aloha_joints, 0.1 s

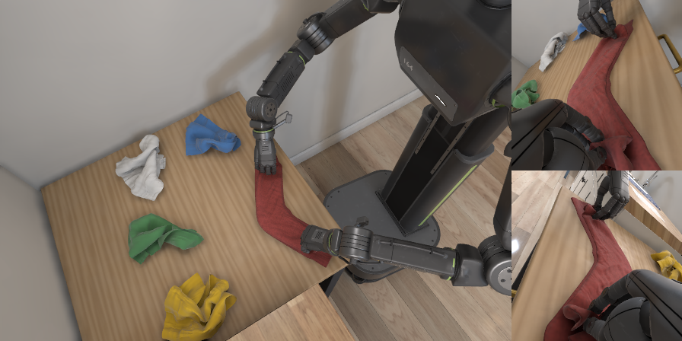R joints 21 37 -43 92 66 -55 -44, 454 -136 845, 0 0 -100, 34 94 0, 0, tips 16 41 101, 20 53 107, 4 41 103, -10 41 102, -24 42 92. L joints 13 38 -40 101 49 -51 -19, 438 132 843, 0 0 -100, -60 80 0, 0, tips 14 -43 99, 19 -51 106, 3 -45 104, -10 -43 102, -24 -44 92. Torso joints 842. Base. Camera 627 375 1802, -11 -48 -87, -92 38 -9
[0.233, 0.657, -0.701, 1.765, 0.848, -0.894, -0.337, 0.00, 0.014, -0.043, 0.099, 0.019, -0.051, 0.106, 0.003, -0.045, 0.104, -0.010, -0.043, 0.102, -0.024, -0.044, 0.092, 0.373, 0.650, -0.759, 1.610, 1.152, -0.965, -0.765, 0.00, 0.016, 0.041, 0.101, 0.020, 0.053, 0.107, 0.004, 0.041, 0.103, -0.010, 0.041, 0.102, -0.024, 0.042, 0.092, 0.842, 0.000, 0.000, 0.000]

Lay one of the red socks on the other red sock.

[0.227, 0.659, -0.701, 1.770, 0.845, -0.892, -0.334, 0.00, 0.017, -0.064, 0.086, 0.016, -0.029, 0.096, 0.004, -0.038, 0.100, -0.010, -0.043, 0.102, -0.024, -0.044, 0.092, 0.370, 0.654, -0.758, 1.613, 1.153, -0.963, -0.765, 0.00, 0.018, 0.067, 0.084, 0.016, 0.027, 0.095, 0.004, 0.037, 0.100, -0.010, 0.041, 0.102, -0.023, 0.042, 0.092, 0.842, 0.000, 0.000, 0.000]
